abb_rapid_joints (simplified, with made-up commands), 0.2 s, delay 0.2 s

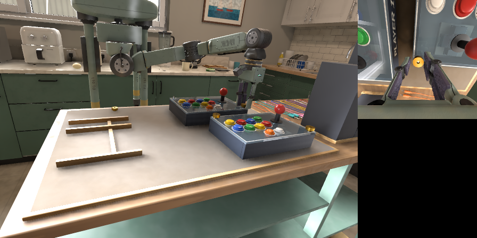R joints -85 103 83 74 79 100 95, 635 437 88, 0 -1 -100, -100 -7 0, 32. Torso joints 609. Base. Camera 1231 -119 305, -85 38 -38, 38 92 8
MoveAbsJ [-85.0,103.0,82.8,73.6,79.0,100.2,95.4], v10, fine, tool0;
g_MoveTo 32.0;
Set_torso [608.6];
Set_base [0.0,0.0,0.0];

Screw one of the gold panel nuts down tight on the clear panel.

MoveAbsJ [-85.1,105.1,85.8,73.3,76.2,98.3,41.6], v60, fine, tool0;
Set_base [0.0,0.2,0.0];
